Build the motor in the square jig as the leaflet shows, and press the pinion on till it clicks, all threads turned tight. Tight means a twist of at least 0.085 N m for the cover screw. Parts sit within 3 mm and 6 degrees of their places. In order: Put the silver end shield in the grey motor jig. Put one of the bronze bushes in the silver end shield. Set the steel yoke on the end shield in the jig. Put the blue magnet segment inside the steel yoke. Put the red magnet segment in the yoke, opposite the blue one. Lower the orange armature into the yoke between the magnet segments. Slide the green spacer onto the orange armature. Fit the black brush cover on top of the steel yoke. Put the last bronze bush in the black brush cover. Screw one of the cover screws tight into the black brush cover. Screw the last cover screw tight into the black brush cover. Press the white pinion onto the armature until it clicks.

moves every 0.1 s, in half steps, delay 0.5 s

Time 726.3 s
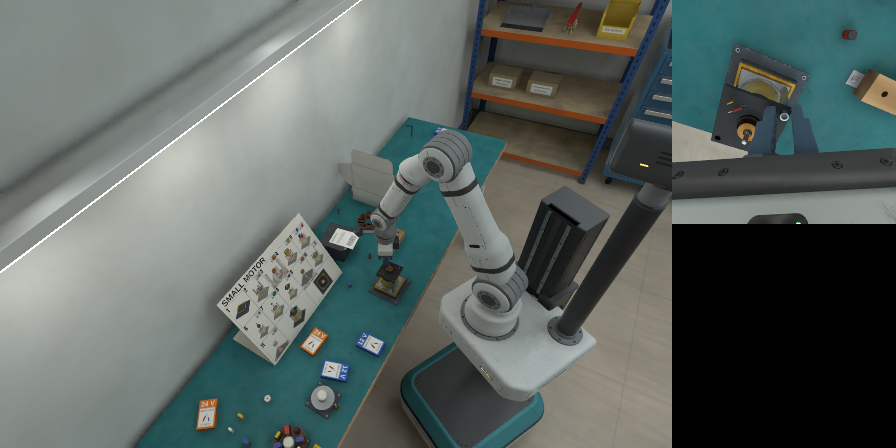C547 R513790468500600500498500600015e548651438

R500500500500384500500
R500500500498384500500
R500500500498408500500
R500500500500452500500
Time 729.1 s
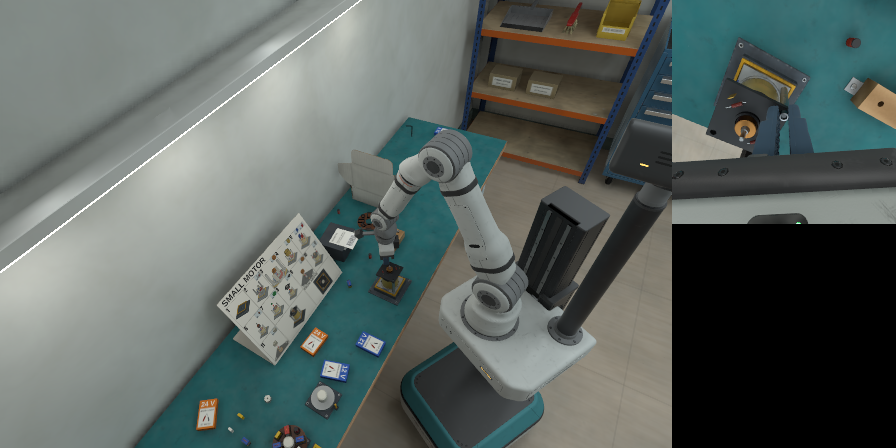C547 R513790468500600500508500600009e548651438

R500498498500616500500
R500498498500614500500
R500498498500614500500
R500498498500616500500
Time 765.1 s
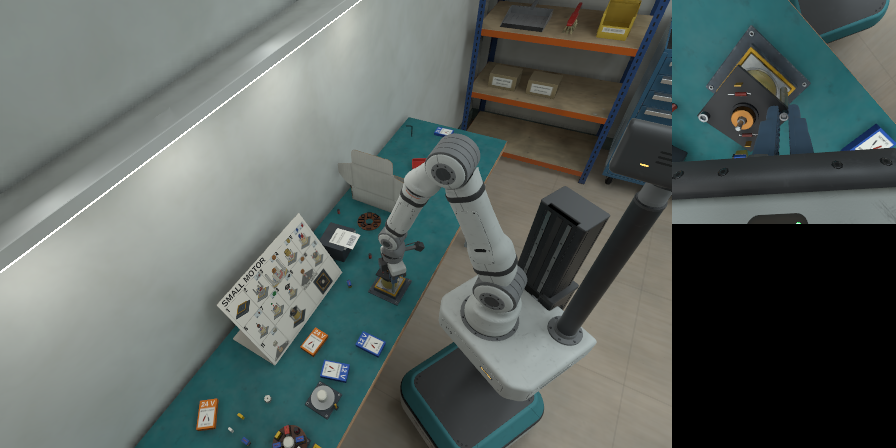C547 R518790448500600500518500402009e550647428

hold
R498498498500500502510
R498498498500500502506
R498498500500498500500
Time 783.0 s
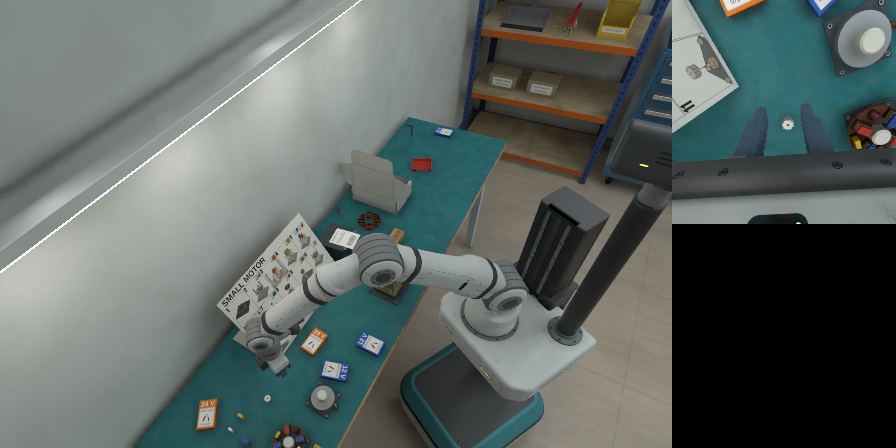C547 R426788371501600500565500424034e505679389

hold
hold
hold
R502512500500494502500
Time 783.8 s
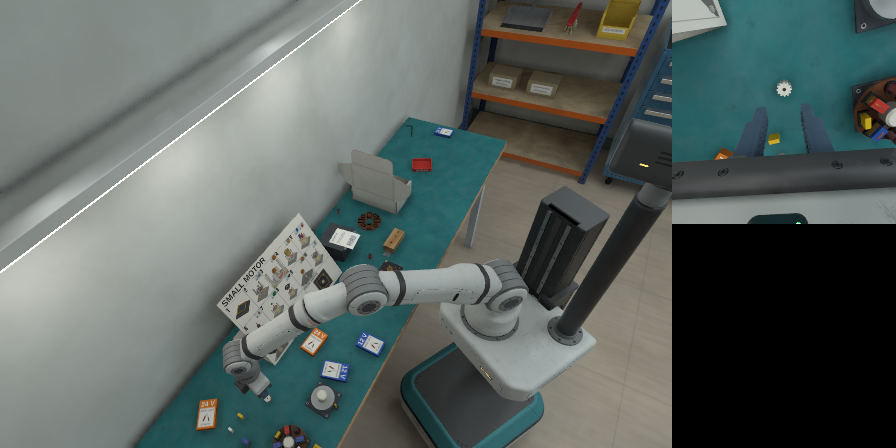C547 R413794361501600499574499433034e495699382

R502566500500480502500
R502554500
R500540500500496500500
R500520500
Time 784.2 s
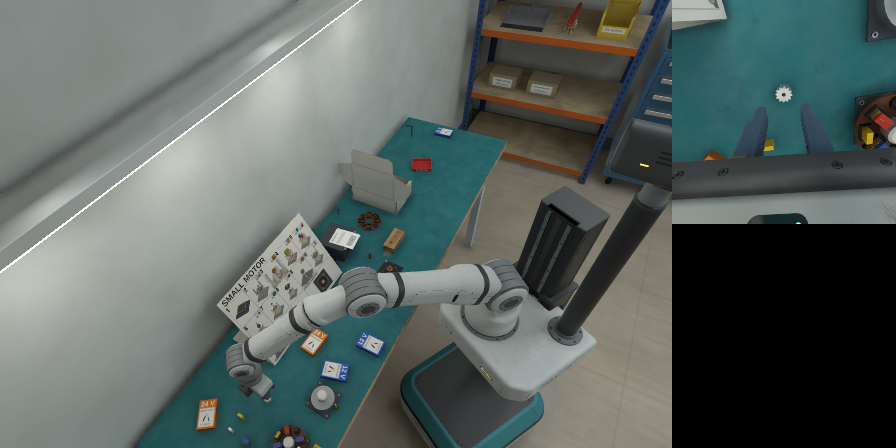C547 R413801361500600500582500442034e494701382

hold
hold
R500498502500500500475
hold
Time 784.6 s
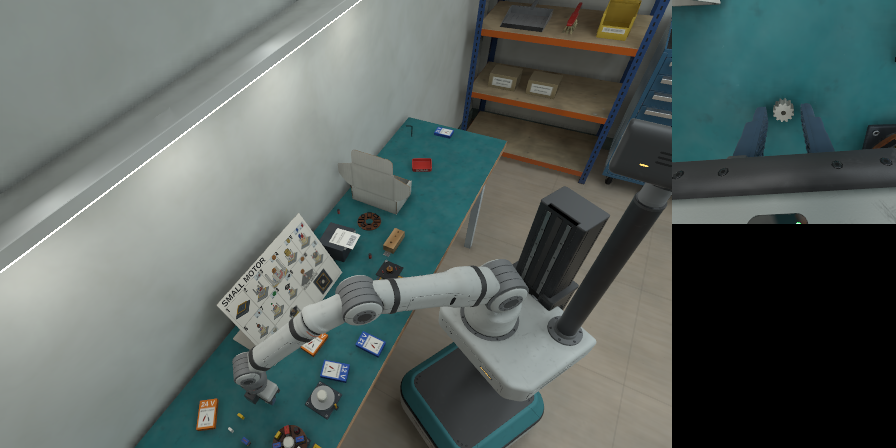C547 R413813361499600500588501452034e492708381

hold
hold
hold
hold
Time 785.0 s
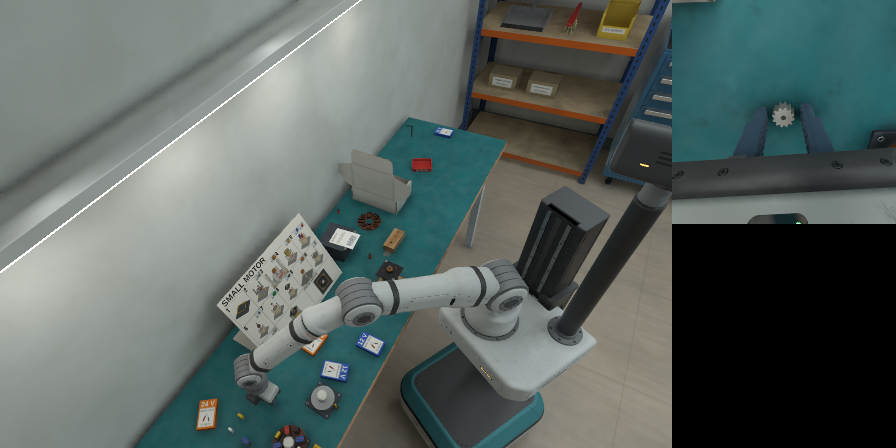C547 R413815361499600500588501452034e492710381

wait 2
R500480500
R502456500
R507428505
R514414512
R530408530
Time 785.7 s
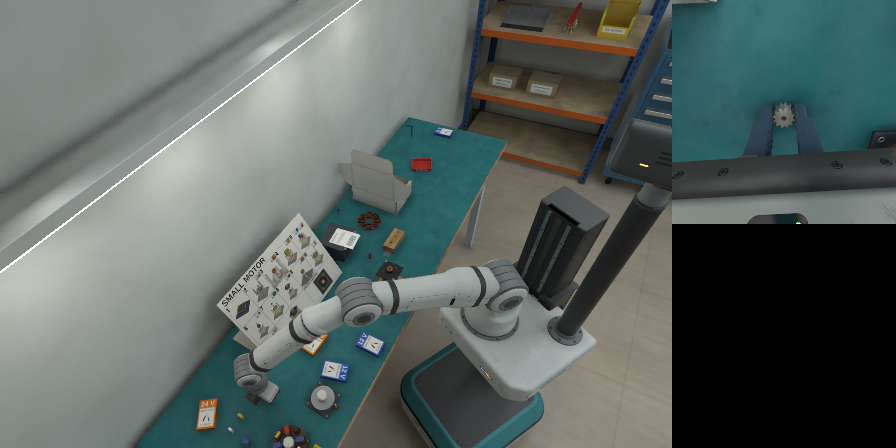C547 R413815361499600500588500452021e492710381

R551416548
R567434564
R574450573
R579466576
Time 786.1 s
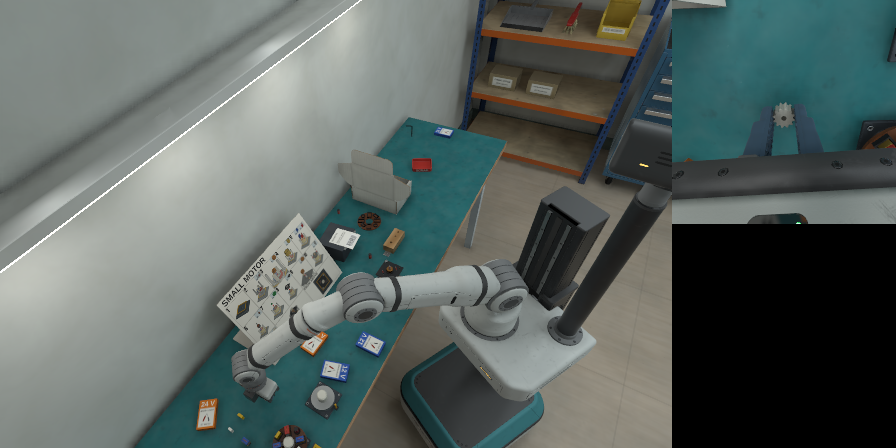C547 R414807361499600500588501452021e493704381

R581474578
R583480578
R581484580
R581486580
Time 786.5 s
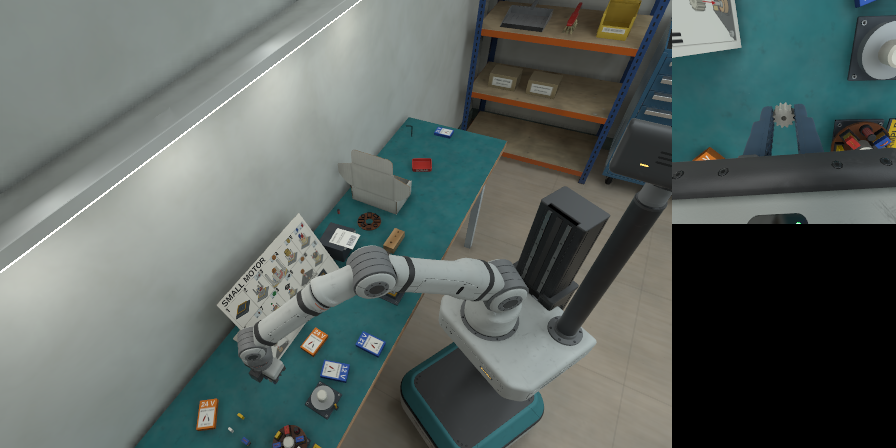C547 R423790370499600500588501452021e502684387

R583484580
R583484578
R583484578
R581486580
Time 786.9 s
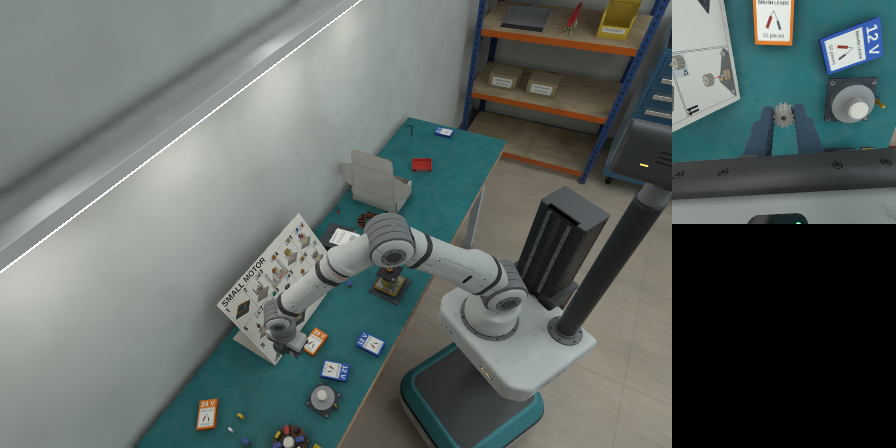C547 R440784386499600500588501452021e513668395

R581484580
R583484580
R583484578
R583486580
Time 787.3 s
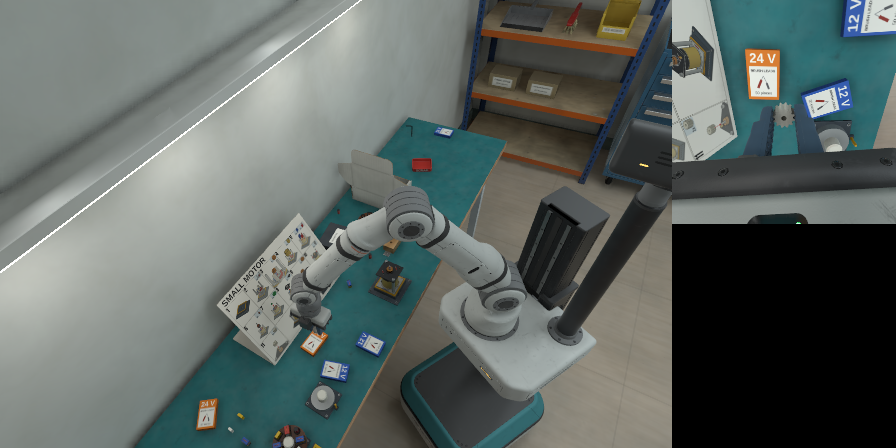C547 R457781402499600500588501452021e524658403

R581486580
R581486580
R581486580
R583488580
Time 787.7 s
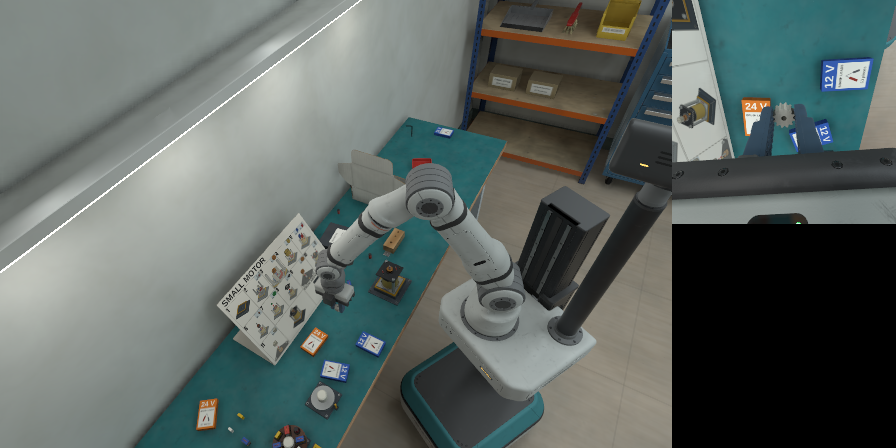C547 R474778419499600500588501452021e536650411

R581490578
R577494574
R568500568
R549508550
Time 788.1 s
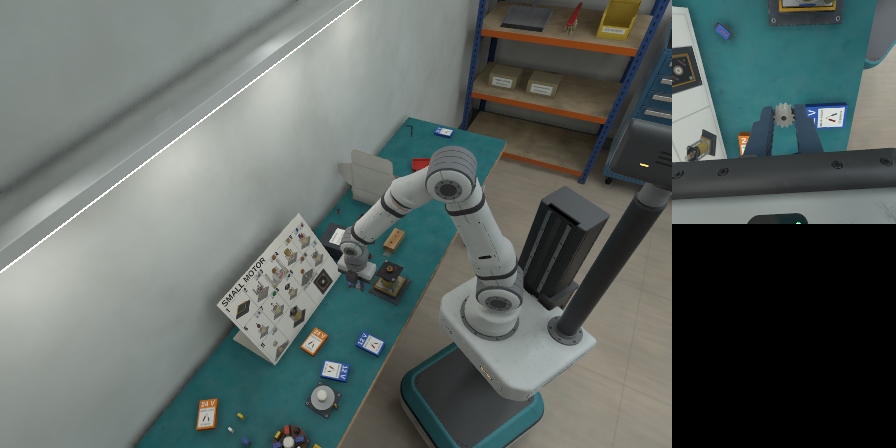C547 R491775435499600500588501452021e548645417

R531512532
R514510514
hold
hold
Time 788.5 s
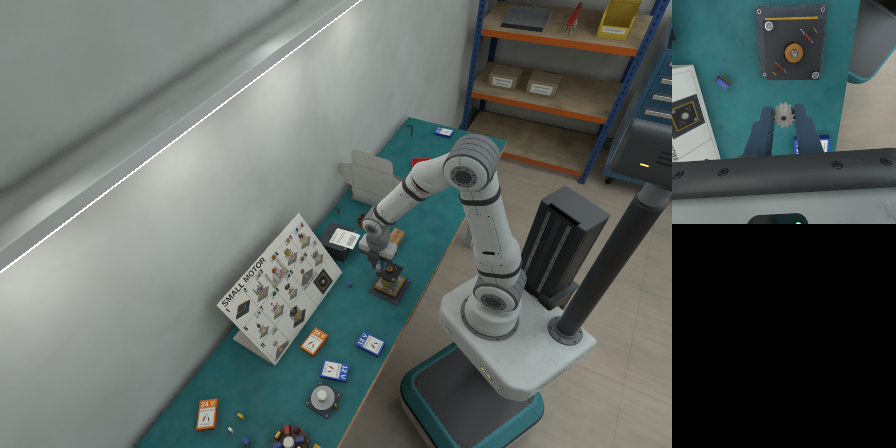C547 R508773451499600500588501452021e558642421

hold
hold
R500512500
R500524500500500498500
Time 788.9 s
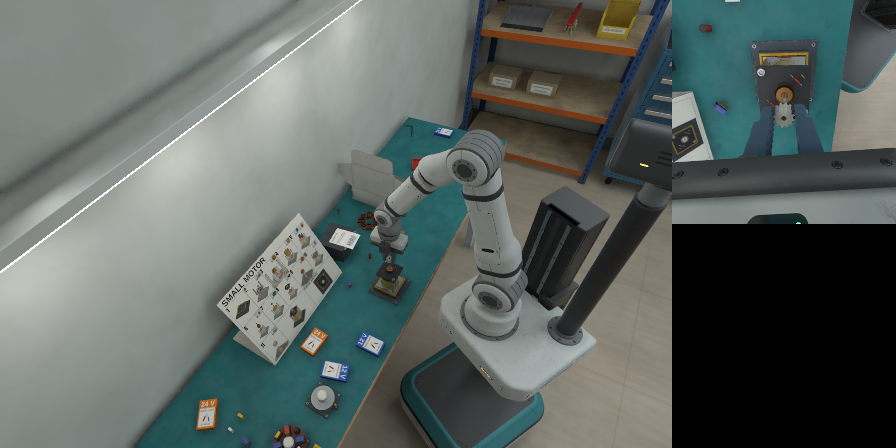C547 R516775458499600500588501452021e560642424

R500532500
R498530500
R500526498
R500520500
hold
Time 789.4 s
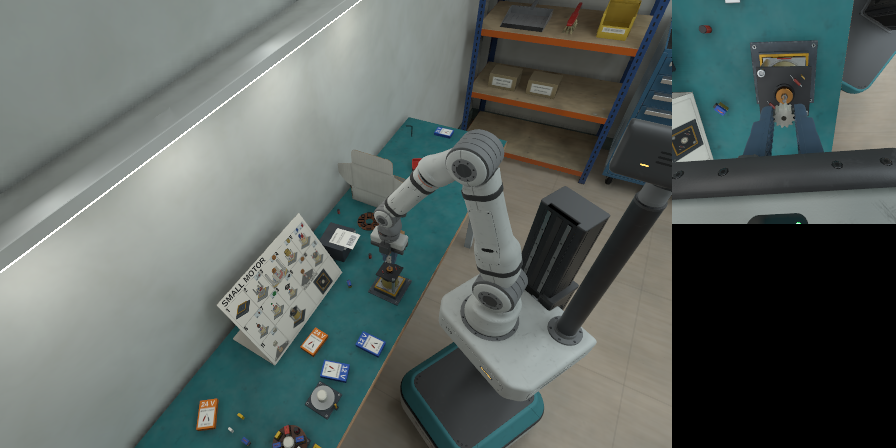C547 R516776458499600500588501452021e560642424

R500502500
hold
R500500500
R500502500
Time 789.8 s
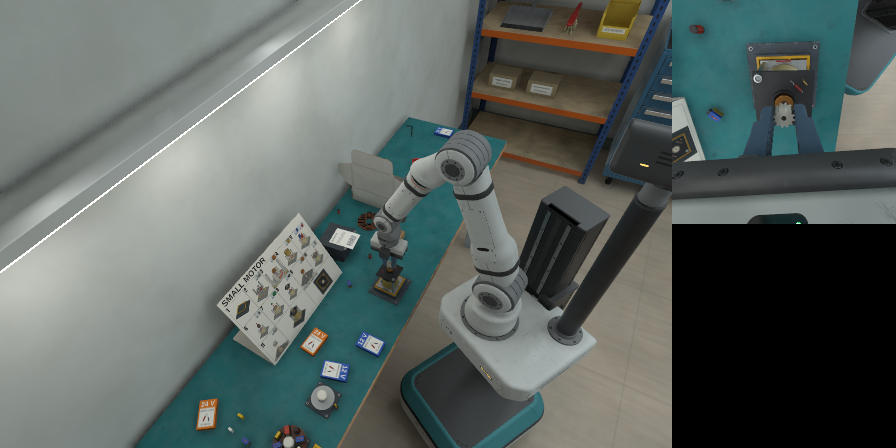C547 R516782458500600500588500452021e555645428

R500510500
R500520500
R500524500
R502524500
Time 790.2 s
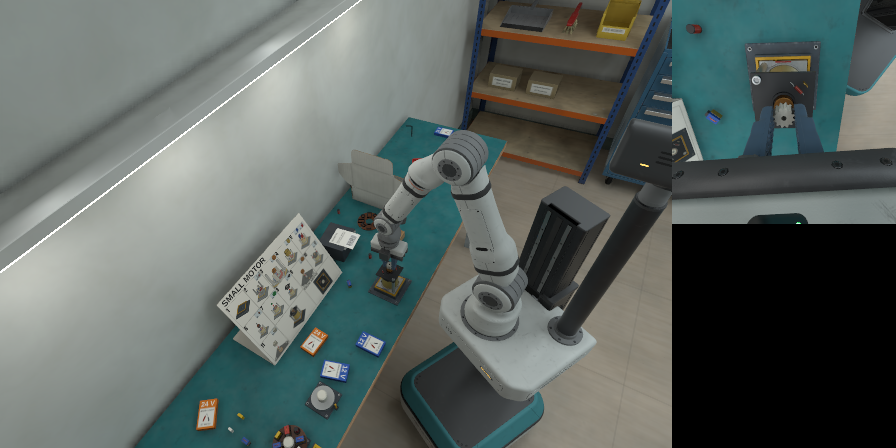C547 R516784458500600500588500452021e554645429

R502524500
R500524500
hold
hold
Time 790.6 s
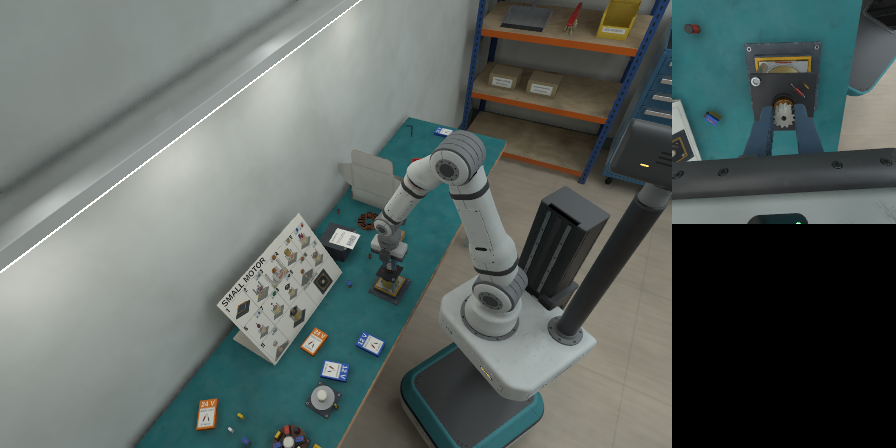C547 R516785458500600500588500452021e552646430

R500516500
R500508500
R500500500
R500494500
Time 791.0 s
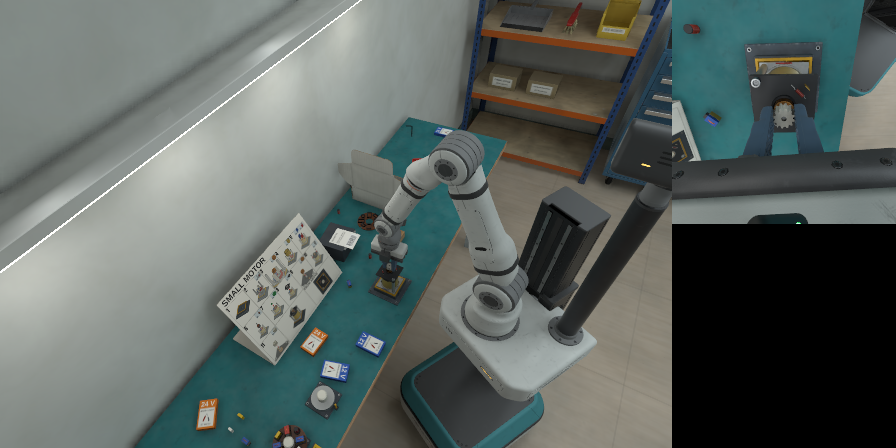C547 R516786458500600501588500452021e552646430

hold
R500494500
hold
hold
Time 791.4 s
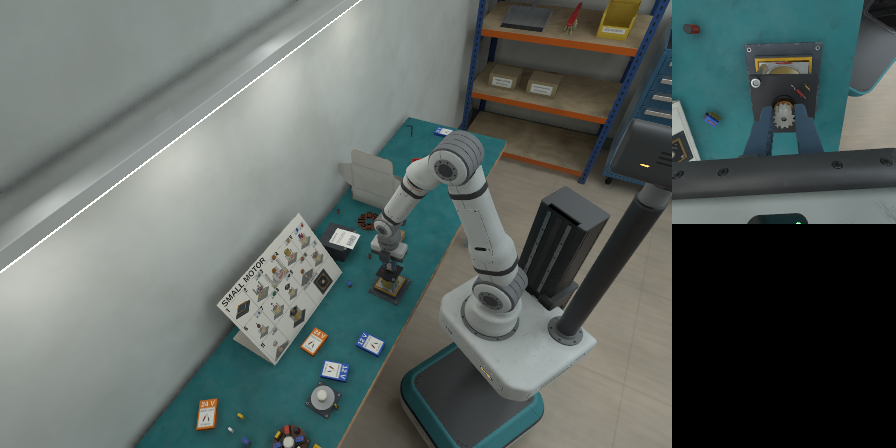C547 R516786458500600500588500452021e552646430

R500498500
R500502500500500500510
hold
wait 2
R500498500
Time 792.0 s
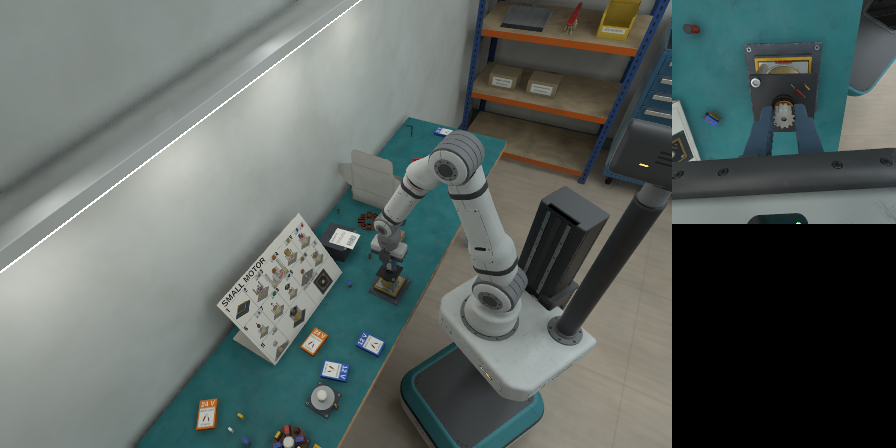C547 R516786458500600500588500452021e552646430

R500484500
R500468500500500500539
R502446500
R500432500
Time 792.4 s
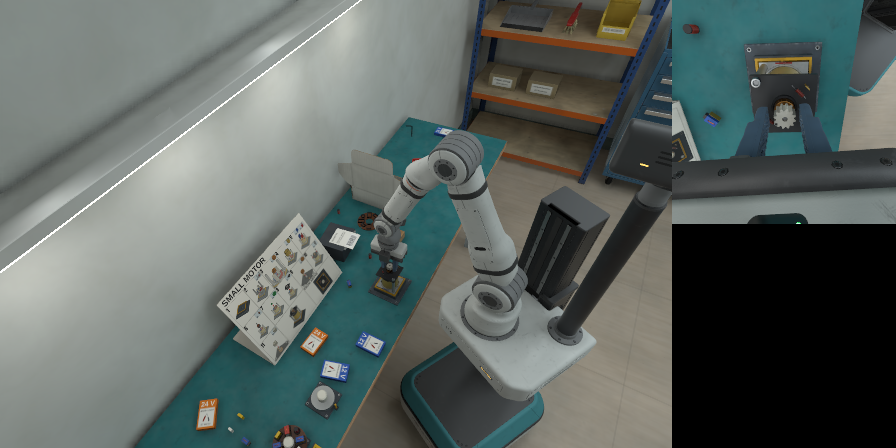C547 R516786458500600500588500452031e552646430

R500426500
R500430498
R500446500
R500464500
